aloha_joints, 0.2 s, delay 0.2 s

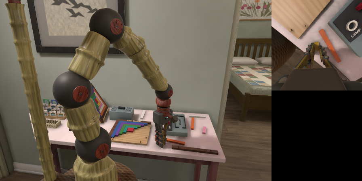R joints 23 -13 40 114 0 40 -85, 384 -148 21, -1 0 -100, 88 -47 -1, 17. Torso joints 22. Base. Camera -419 -391 596, 85 41 -33, 43 -90 -1
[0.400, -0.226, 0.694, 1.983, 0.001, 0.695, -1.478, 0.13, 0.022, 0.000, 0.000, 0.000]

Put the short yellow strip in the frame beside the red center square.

[0.372, -0.261, 0.652, 1.987, 0.001, 0.768, -1.348, 0.09, 0.022, 0.000, 0.000, 0.000]
